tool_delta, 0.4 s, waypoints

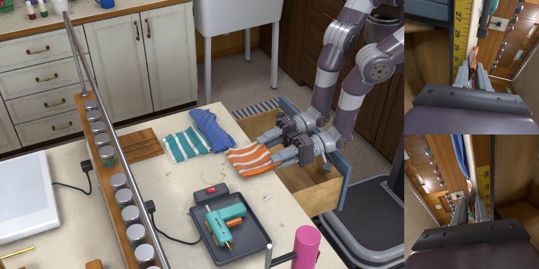R 149 963 1091, -89 14 -43, 12 99 6, 20. L 184 965 1004, -94 14 -32, -14 -99 -4, 20. Base. Camera 1780, -3 64 77, 100 4 0

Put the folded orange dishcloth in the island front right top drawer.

R500504499500500500489 L499496499500500499490 B500500500
